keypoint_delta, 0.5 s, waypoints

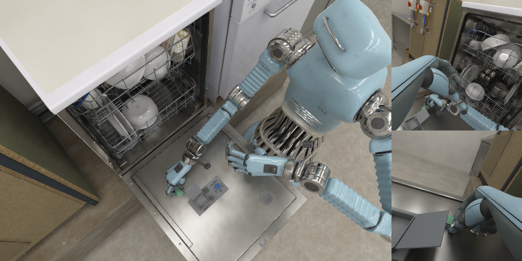R -78 1266 252, 21 93 -31, -81 0 -58, 0, tips 18 71 128, 16 109 127, 7 67 82, -9 62 66, -20 61 58. L 165 859 328, -11 56 82, 99 0 14, 58, tips 16 -52 128, 25 -126 127, 6 -127 127, -11 -127 122, -27 -130 106. Camera 1805, 0 92 40, 100 0 0

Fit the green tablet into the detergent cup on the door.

R496485504497501498504501503t498502500i501496499m501497496r499502495l500500495 L500500500495500499504500500t500501500i500500500m500499499r500500500l500500500
